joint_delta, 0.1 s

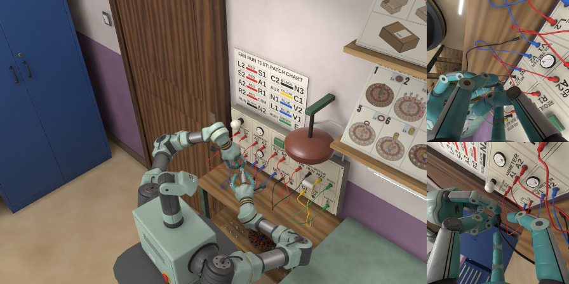R joints 69 10 -100 103 -32 -49 -56, 500 225 220, 52 84 14, 7 12 -99, 40, tips 0 -28 146, 24 14 147, -24 14 147. L joints 77 53 -56 114 -142 119 71, 520 264 231, 36 -13 -92, 54 83 9, 19, tips 0 -28 101, 10 -2 143, -13 -5 146. Torso joints 351. Base. Camera -363 -879 1551, 43 65 -63, 80 -59 -7

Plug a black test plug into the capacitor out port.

R500500500500500500500494t500504500i496498500m503498500 L501499500498500500499485t500500500i491500496m508502496 B500500500
